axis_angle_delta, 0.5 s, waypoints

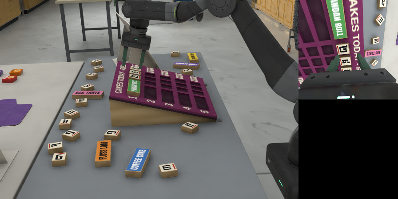R 635 -410 967, 22 0 -97, 97 -4 22, 56. Base. Camera 547 1097 1424, 2 -93 -38, -100 0 -5

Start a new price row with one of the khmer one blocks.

position: 4.4 20.3 0.2; rotation: 0.11 0.74 -0.67 10.7; gripper: 6.6
base: 0.0 0.0 0.0
